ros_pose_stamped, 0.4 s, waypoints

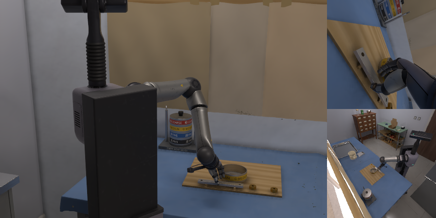R -53 -503 39, -15 -30 -94, 65 -75 14, 30, tips 12 18 105, 18 60 105, 3 60 105, -10 61 102. Base. Camera -1193 630 800, 77 -57 -27, -59 -80 0
pose: {position: {x: -0.0529, y: -0.5029, z: 0.0390}, orientation: {x: 0.926, y: 0.337, z: -0.123, w: 0.119}}
gripper: {position: 0.0296}
thumb: {thumb_x: 0.0125, thumb_y: 0.0181, thumb_z: 0.1045}
index: {index_x: 0.0178, index_y: 0.0602, index_z: 0.1052}
middle: {middle_x: 0.0032, middle_y: 0.0605, middle_z: 0.1049}
ring: {ring_x: -0.0103, ring_y: 0.0611, ring_z: 0.1019}
base: {forward: 0.0000, left: 0.0000, turn_left: 0.000}

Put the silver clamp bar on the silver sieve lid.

pose: {position: {x: -0.0526, y: -0.5026, z: 0.0265}, orientation: {x: 0.926, y: 0.337, z: -0.123, w: 0.119}}
gripper: {position: 0.0299}
thumb: {thumb_x: 0.0126, thumb_y: 0.0181, thumb_z: 0.1045}
index: {index_x: 0.0179, index_y: 0.0595, index_z: 0.1052}
middle: {middle_x: 0.0032, middle_y: 0.0604, middle_z: 0.1049}
ring: {ring_x: -0.0104, ring_y: 0.0618, ring_z: 0.1019}
base: {forward: 0.0002, left: 0.0000, turn_left: 0.000}
